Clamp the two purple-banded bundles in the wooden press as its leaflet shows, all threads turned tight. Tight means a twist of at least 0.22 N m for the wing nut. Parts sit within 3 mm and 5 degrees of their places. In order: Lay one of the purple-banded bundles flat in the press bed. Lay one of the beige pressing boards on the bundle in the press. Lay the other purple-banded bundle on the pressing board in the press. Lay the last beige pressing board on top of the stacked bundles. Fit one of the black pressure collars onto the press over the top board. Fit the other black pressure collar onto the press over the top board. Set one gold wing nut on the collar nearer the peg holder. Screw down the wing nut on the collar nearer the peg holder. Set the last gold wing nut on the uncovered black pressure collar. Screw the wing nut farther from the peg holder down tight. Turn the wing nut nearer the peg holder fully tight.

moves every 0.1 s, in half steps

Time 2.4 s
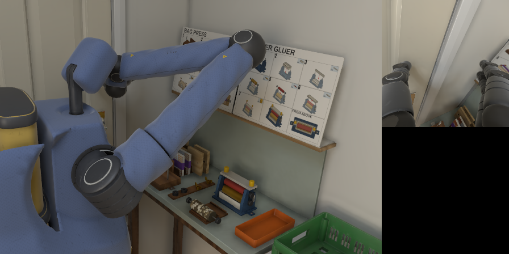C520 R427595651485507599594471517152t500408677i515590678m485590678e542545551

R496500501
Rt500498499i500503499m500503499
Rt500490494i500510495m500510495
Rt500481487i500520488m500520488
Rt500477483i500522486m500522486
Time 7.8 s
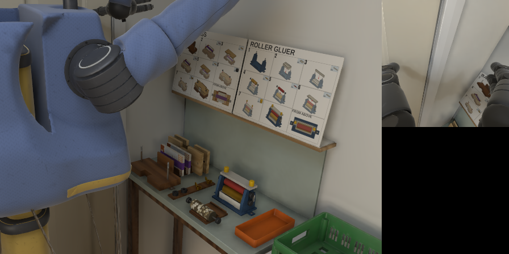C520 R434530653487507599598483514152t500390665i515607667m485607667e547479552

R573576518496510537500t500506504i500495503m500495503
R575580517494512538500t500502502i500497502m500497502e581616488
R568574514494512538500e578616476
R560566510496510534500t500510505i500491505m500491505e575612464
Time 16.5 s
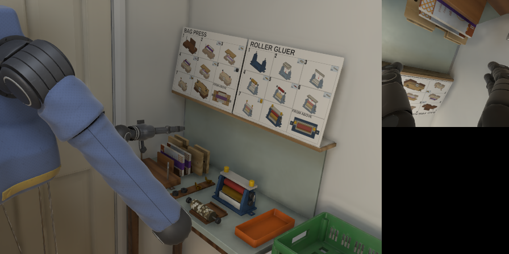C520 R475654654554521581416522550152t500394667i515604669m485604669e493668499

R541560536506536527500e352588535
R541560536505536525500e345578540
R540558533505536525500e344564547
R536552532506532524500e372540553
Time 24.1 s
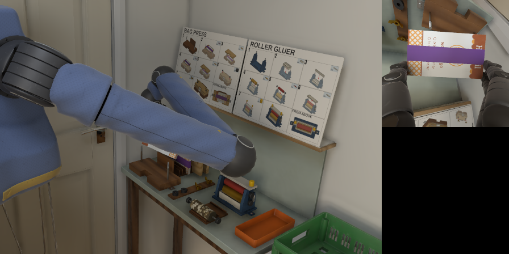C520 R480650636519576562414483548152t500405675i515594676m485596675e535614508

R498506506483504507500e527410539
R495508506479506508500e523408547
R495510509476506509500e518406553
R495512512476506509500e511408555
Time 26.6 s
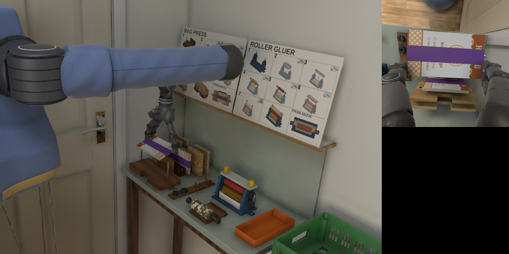C520 R475668651494600496436499577152t500405674i515593676m485595675e527557559

R489550525495508509500e476476537
R496568507e482484530
R499570502500500500500e487518521
R497576497e492550509
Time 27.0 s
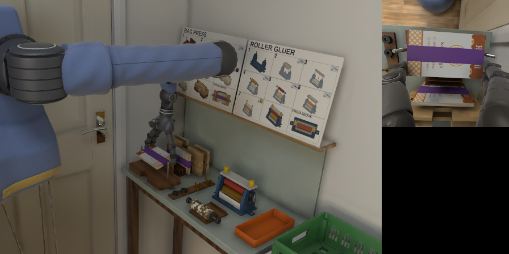C520 R474683653491599494438499578152t500405674i515593676m485595675e523556565

R498568499e493550508
R502546501e495534506
R500536500e495524503
R499526502
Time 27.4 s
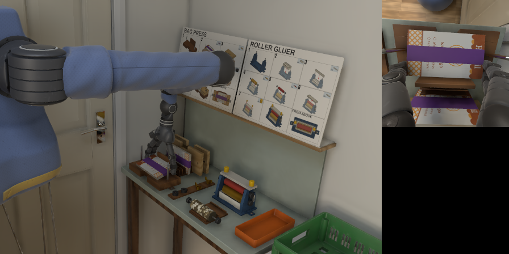C520 R475693654491599494438499578152t500405674i515594676m485595675e522564567

R499514502
R498510499
hold
hold
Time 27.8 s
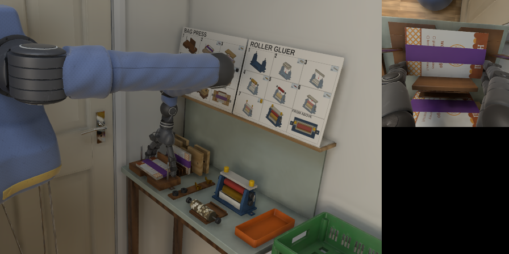C520 R475696654491599495438498578152t500405674i515594676m485595675e521565567

R497498500
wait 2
R496498499
R494498498
R494498498
hold
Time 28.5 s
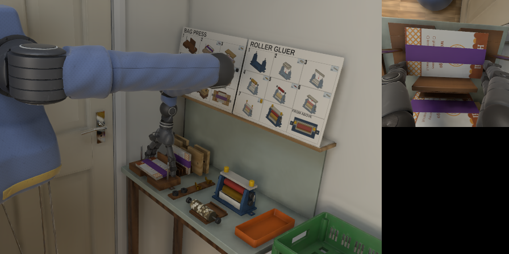C520 R474696654491599495438498578152t500405674i515594676m485595675e521565567

hold
Rt500509504i500493503m500492503
Rt500503501i500498501m500498501
Rt500499500i500501500m500501500
Rt500498499i500502499m500502499
Rt500497498i500503498m500503498
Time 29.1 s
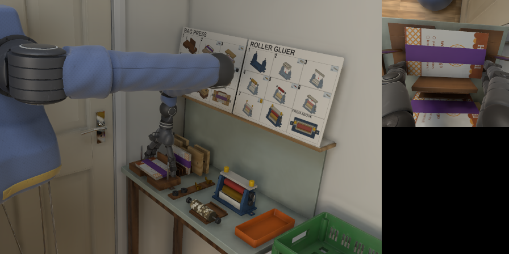C520 R474696653491599495438498578152t500403673i515596675m485597674e521566567

Rt500497497i500504497m500504497
Rt500495497i500503498m500503498
Rm500501499
Ri500501500
Ri500501499m500501500
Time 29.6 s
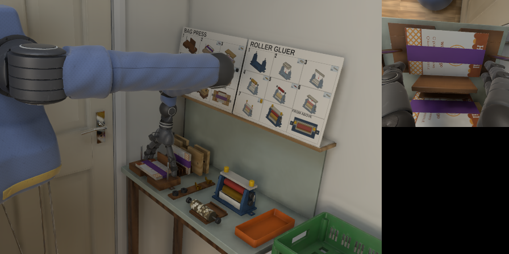C520 R474696653491599495438499578152t500397670i515599672m485601672e521565567

Rt500501501m500501500
Ri500501500
Ri500501500
R497494500
R497476500
R497450500t500505503i500495503m500495503
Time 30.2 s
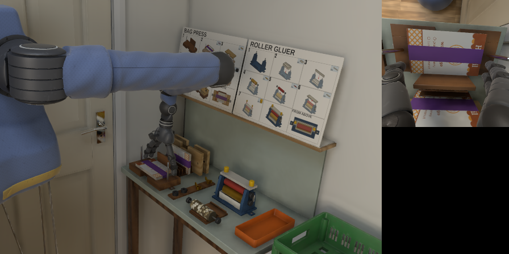C520 R474693654491599495438499578152t500398671i515600672m485600672e522565567

R497420500t500513506i500488506m500487506
R496404502t500512505i500488505e505440497
R499404510501500498500t500509503i500489503m500489503e495412506
R503416524502498494500i500489501m500489501e480414520
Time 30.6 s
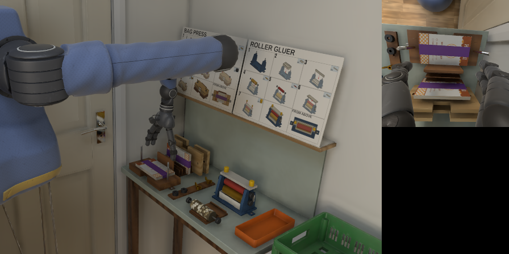C520 R475674655492600496438498578152t500412677i515586678m485586678e523551565

R513440549503498487500i500487500m500487500e468446536
R520468568505500483500t500503500i500488500m500488500e458474548
R529484589508500478500t500510500i500488500m500489500e447484560
R529498594510500477500t500511500i500495500m500490500e441496565
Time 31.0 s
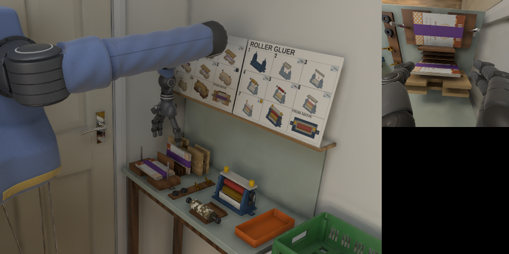C520 R480668671505600500437503578130t500419677i515571678m485571678e514542575

R529500597511498475500t500510500i500495500m500495500e436502567
R527502587510498477500t500509500i500495500m500496500e440508559
R519500567509500481500t500509500e453510544
R513498540508500488500t500498500i500498500m500498500e471508527
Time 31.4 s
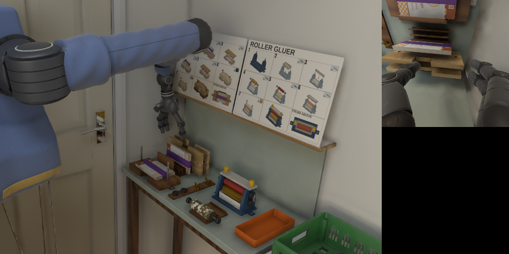C520 R486668688518598506437507578113t500430677i515566678m485566678e503541586

R505500518t500502501i500494501m500494501
R500498506503500497500t500503499i500499500m500499500
Rt500502499
Rt500506500i500497500m500498500
